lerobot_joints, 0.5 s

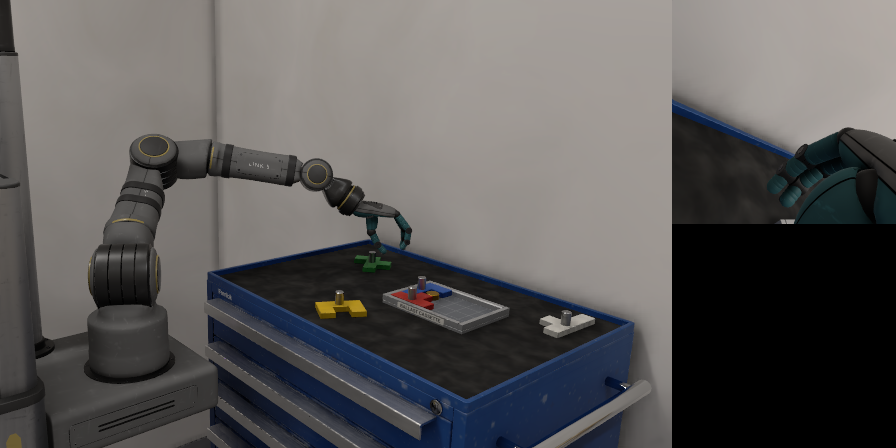R joints -59 53 -86 99 40 27 16, 586 -104 71, 22 -22 -95, 69 -65 32, 28, tips 12 19 104, 20 59 105, 5 59 105. Torso joints 523. Base. Camera -371 -1009 437, 64 73 -24, 75 -66 3
{"j1.pos": -58.8, "j2.pos": 52.6, "j3.pos": -86.5, "j4.pos": 99.5, "j5.pos": 39.8, "j6.pos": 26.9, "j7.pos": 15.7, "grip.pos": 34, "thumb_x.pos": 12.2, "thumb_y.pos": 19.2, "thumb_z.pos": 104.1, "index_x.pos": 19.9, "index_y.pos": 59.2, "index_z.pos": 105.2, "middle_x.pos": 5.2, "middle_y.pos": 59.5, "middle_z.pos": 105.2, "t1.pos": 523.3, "forward.pos": 0.0, "left.pos": 0.0, "turn_left.pos": 0.0}

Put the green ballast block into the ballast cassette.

{"j1.pos": -58.1, "j2.pos": 75.3, "j3.pos": -94.0, "j4.pos": 77.9, "j5.pos": 36.0, "j6.pos": 54.7, "j7.pos": 50.1, "grip.pos": 34, "thumb_x.pos": 12.4, "thumb_y.pos": 19.6, "thumb_z.pos": 104.1, "index_x.pos": 19.9, "index_y.pos": 59.3, "index_z.pos": 105.2, "middle_x.pos": 4.7, "middle_y.pos": 59.4, "middle_z.pos": 105.2, "t1.pos": 523.3, "forward.pos": 0.1, "left.pos": 0.0, "turn_left.pos": 0.0}
